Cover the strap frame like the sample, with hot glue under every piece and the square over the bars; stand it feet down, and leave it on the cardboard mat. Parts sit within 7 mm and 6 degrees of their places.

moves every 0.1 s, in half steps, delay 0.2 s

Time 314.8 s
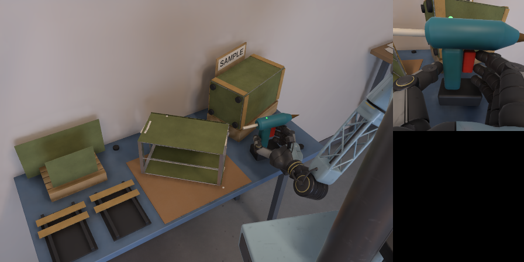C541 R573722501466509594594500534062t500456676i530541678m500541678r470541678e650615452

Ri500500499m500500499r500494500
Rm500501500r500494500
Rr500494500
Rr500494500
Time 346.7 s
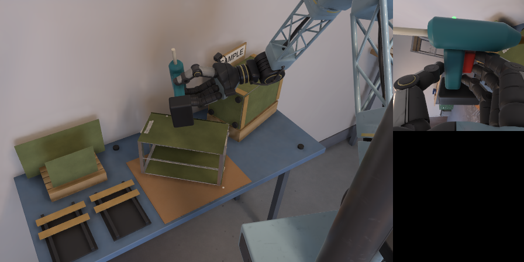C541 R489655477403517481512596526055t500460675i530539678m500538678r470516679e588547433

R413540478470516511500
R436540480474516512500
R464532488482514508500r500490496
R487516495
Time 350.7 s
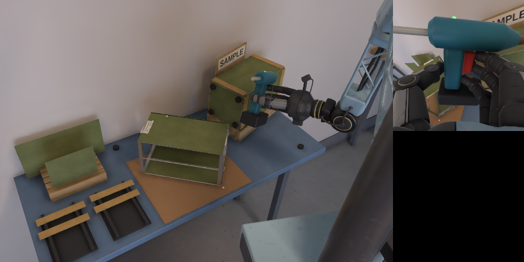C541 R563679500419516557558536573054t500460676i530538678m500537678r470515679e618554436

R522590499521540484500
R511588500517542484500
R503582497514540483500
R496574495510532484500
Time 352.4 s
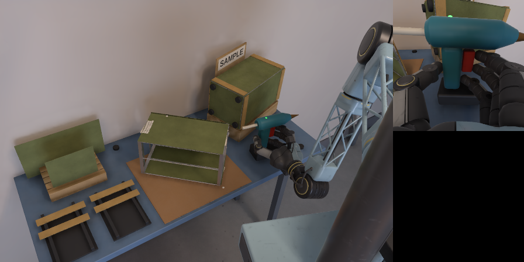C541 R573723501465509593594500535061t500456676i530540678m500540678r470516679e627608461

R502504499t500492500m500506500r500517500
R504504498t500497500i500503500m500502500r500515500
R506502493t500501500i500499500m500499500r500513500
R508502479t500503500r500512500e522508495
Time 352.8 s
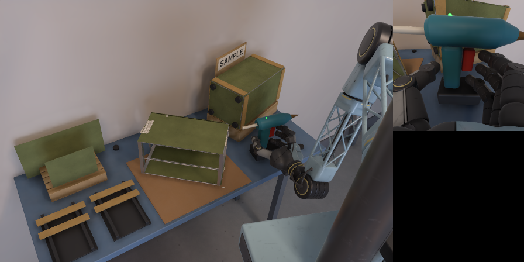C541 R573724501465509593594500535078t500447676i530549678m500548678r470532679e628608461

R514500458t500503500i500497500e554520484
R523496439t500503500i500498500e556520483
R526490422e543516487
R518486428494494501500t500503500i500497500m500497500r500495500e536496482
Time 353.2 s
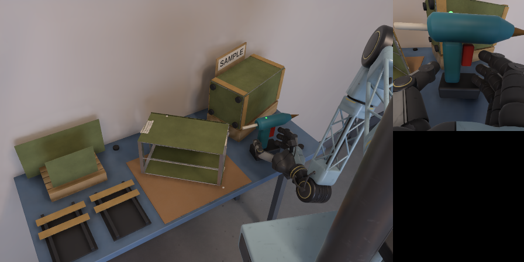C541 R575724496465509593594500535075t500449676i530548678m500547679r470544679e633611459

R505476454482486504500t500505500i500494500m500493500r500492500e532438473
R495470478472480506500t500508500i500491500m500490500r500489500
R490466487468476506500t500511500i500489500m500489500r500488500
R485466487467476504500t500512500i500488500m500488500r500494500
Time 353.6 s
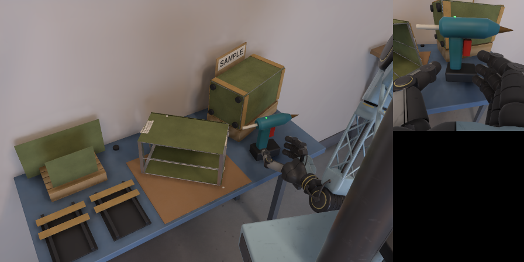C541 R579720482460516590591505540068t500453676i530543678m500543679r470540679e642601453

R477460482470474501500t500511500i500495500m500494500r500494500
R464456479471472500500t500506499i500495499m500494499r500497499
R457454478473472499500t500501499i500499499m500498499r500498499
R454452477472472497500t500504499i500496499m500496499r500497499
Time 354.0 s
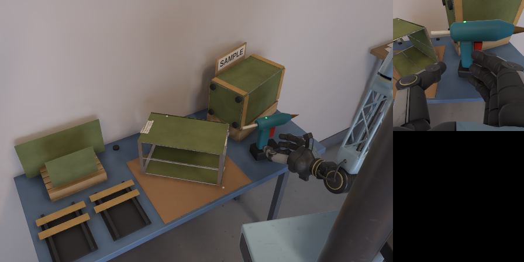C541 R574713478444534575583518553044t500465676i530533678m500532679r470531679e635574444

R440448474473468494500t500502500i500499500m500499500r500499500
R426444472477464493500r500499500
R417440472479462492500t500506499i500498500m500497500r500497500
R402436468480458489500t500501500i500501500m500500501r500501500
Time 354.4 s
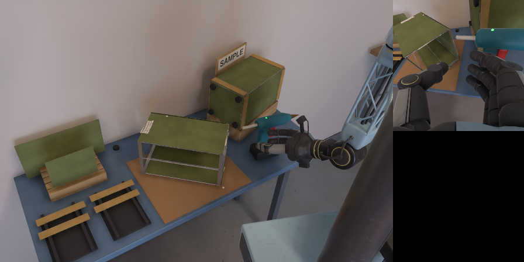C541 R564704473432547557572527564039t500467675i530530677m500529678r470529678e627557436

R385434464481456487500i500500501m500501500
R372438465484454483500
R369442467487454482500
R372450470490458483500i500499500
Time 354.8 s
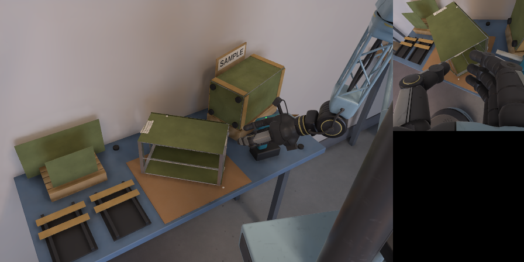C541 R540690463424560524551533580036t500470675i530530678m500529678r470529678e607535418

R381462475493462484500
R391470477495466485500
R393476478497468484500e436494489
R387482474499466483500e449506503
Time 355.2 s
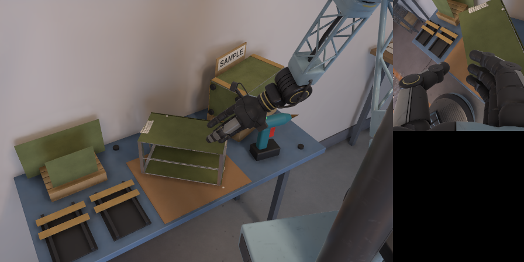C541 R516681457428570500532533589038t500469675i530530678m500530678r470530678e593530412

R383488474499466483500e453516517
R381494475500466480500e448522526
R379500471502466479500e438530532
R379508469504466479500e426538536
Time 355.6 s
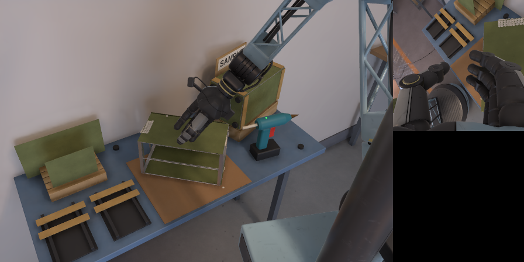C541 R493677451440578482513532594038t500469675i530530678m500530678r470530678e581531413

R375518466504466479500e417548540
R374528465505466478500e407562542
R378536463508468479500e404570541
R392538465509472481500e411570536
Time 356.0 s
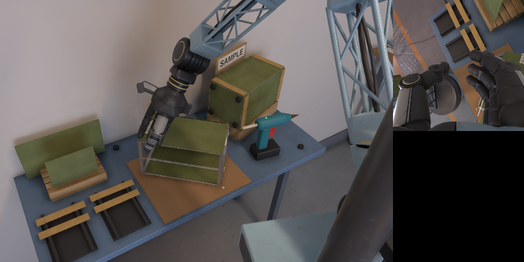C541 R463680443463587469490530595038t500469675i530530678m500530678r470530678e560543423

R406540466508476483500e411570527
R410544466508478483500e402566507
R410554462510478484500e389564487
R410560457510478484500
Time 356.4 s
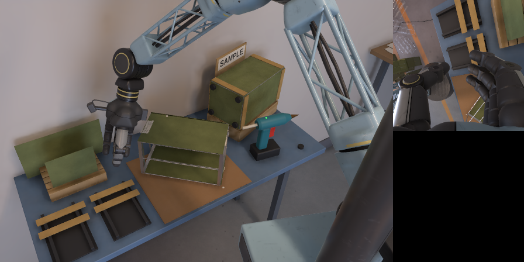C541 R443687436480593468477528593038t500469675i530530678m500530678r470530678e545554428

R411566454511478486500
R412574450514480487500
R414584445518480487500
R422586443521482493500
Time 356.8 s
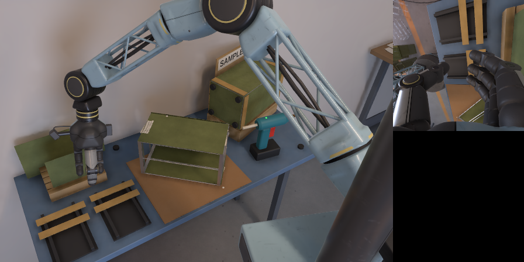C541 R421702426499596473463525590038t500469675i530530678m500530678r470530678e513574421

R431586445523484498500
R450576452527486507500
R465564461529488515500
R483536477522494514500
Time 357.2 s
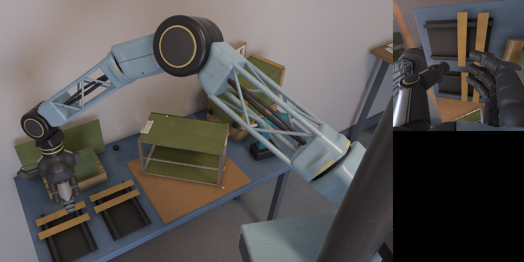C541 R407719416507599486454516587038t500469675i530530678m500530678r470530678e497586411

hold
hold
hold
R509524487i500498500m500499500r500499500
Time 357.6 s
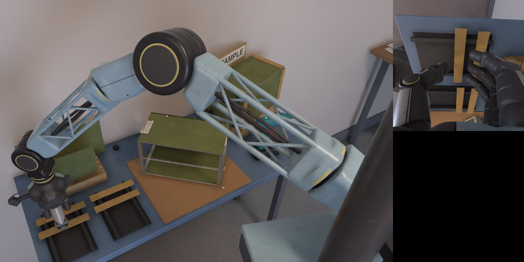C541 R401728411500600501449500586038t500469675i530530678m500530678r470530678e491585400

R515546476i500499500m500499500e492518501
R511548482t500503500i500497500m500498500r500498500e490522502
R506532493t500501500i500499500
R508520490t500502500i500498500
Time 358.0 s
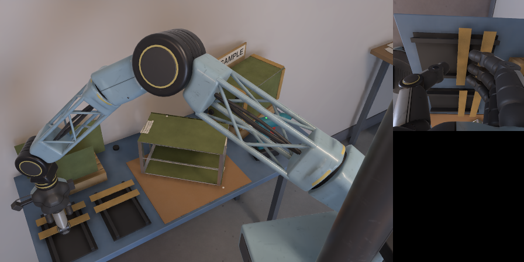C541 R403734408500600501449500586037t500469675i530528678m500529678r470529678e489588400

R513522481t500504499i500497500m500498500r500497500
R512524483t500506498i500495499m500497499r500496499
Rt500506498m500496499
R507524492r500496500
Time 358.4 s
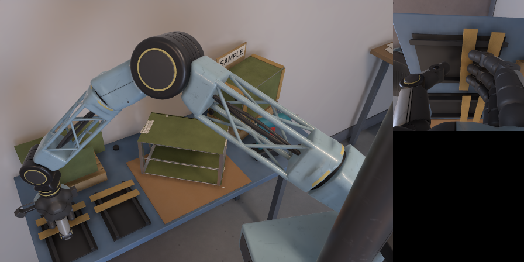C541 R404736407498600502449498586034t500471675i530528678m500528678r470529678e489587399

hold
Rt500502500i500498501r500498501
Rm500499501r500498501
Rt500502500i500499501m500499501
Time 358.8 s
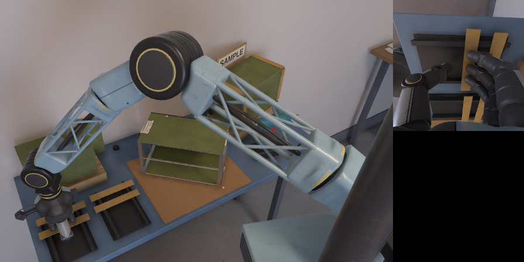C541 R405736406498600503449497586026t500476674i530524676m500525676r470525676e489587398

Ri500499501m500499501r500499501
Rt500502500i500499501m500499501r500499501
Rm500499501r500499501
Rt500502500i500500501
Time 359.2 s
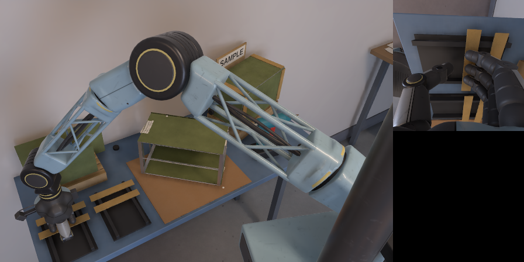C541 R405736406498600502449497586021t500478674i530521676m500523676r470522676e489587398

Ri500500501m500500501r500500501
Rt500502500m500500501r500500501
Ri500500501
Rm500500502
Rt500501500r500501502
Rt500501500i500501502m500501502r500501502
Rt500502500i500501502m500501502r500500502
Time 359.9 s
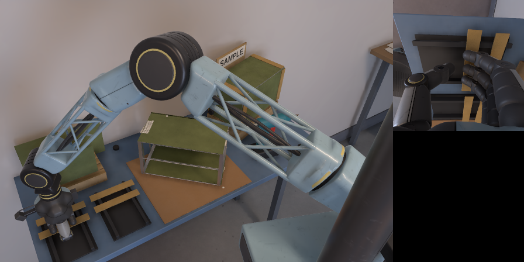C541 R405737405499600502449498586013t500481673i530517675m500517675r470518675e489587398

Ri500500502
Rt500502500
Rt500502500i500501501m500501502r500501502
R503512501t500502500i500501501m500501502r500501502
R503490503t500502500m500502502r500502502
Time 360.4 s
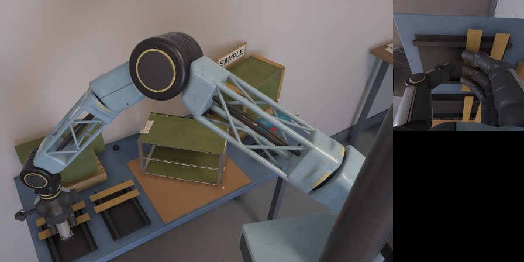C541 R405737405499600502449498586009t500483673i530514676m500515675r470515675e489587399

R507470506503498501500i500500501m500501501r500501501e514474502
R522452514518492511500t500502499e526434484
R540446521533486520500t500502500i500498500m500499500r500499500e527402448
R562448531538482516500t500498502i500501501m500500501r500500501e522398418
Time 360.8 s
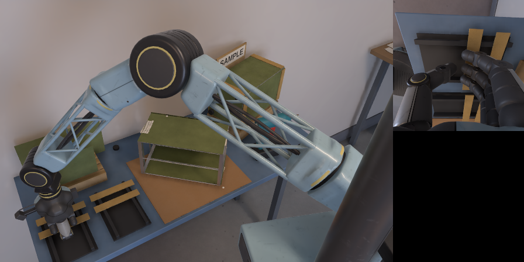C541 R406733406498600504448495585008t500485673i530514677m500516677r470515677e492581398

R579452543539480504500t500499503i500498502m500498502r500498502e515410401
R592440557537476490500t500500502m500498501
R599420567536472477500t500502501i500496500m500496500r500496500
R594402576528472465500t500504501i500494500m500495500r500494500
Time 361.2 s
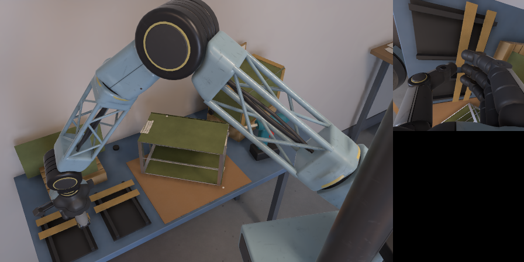C541 R420722414487595529438469572008t500484675i530514678m500515678r470515678e497561380

R584390578522474457500t500504500m500495500r500494500
R568394583512476453500t500505500i500496500m500495500r500495500
R556404585502478455500t500502499i500499499m500499499r500499499
R550422596493482459500t500505498i500497499m500498499r500498499
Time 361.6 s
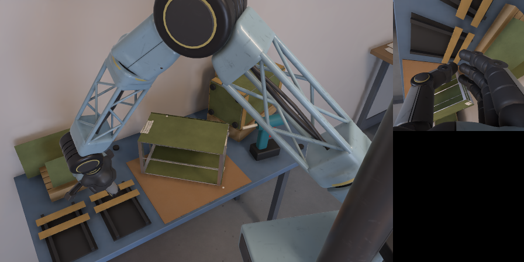C541 R437704429499590544420473553000t500487676i530509678m500511678r470510679e506550379

R549442609485482463500t500505498m500497499r500498499
R551460617481484467500t500506498i500497499m500496499r500497499
R550484620475486478500t500502499i500499500m500497499r500499500
R549502618472488486500
